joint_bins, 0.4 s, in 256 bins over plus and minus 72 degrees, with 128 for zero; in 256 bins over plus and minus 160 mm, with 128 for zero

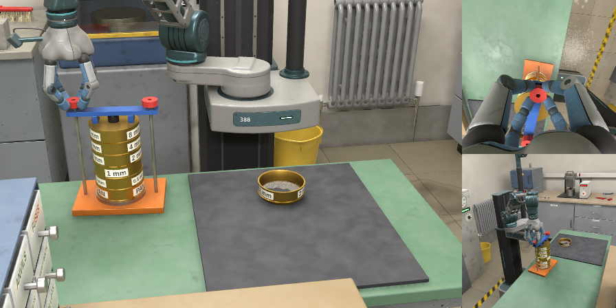R joints 106 -78 38 52 34 90 155, 404 -414 249, 0 0 -100, -79 61 0, 27, tips 0 -23 156, 21 0 157, 0 23 157, -25 0 157. Torso joints 576. Base. Camera 1612 -211 707, -89 10 -45, 11 99 0

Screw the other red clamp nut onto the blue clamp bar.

130 127 128 128 119 128 115 55 128 117 132 143 129 134 128 143 134 112 129 135 128 128 128 128
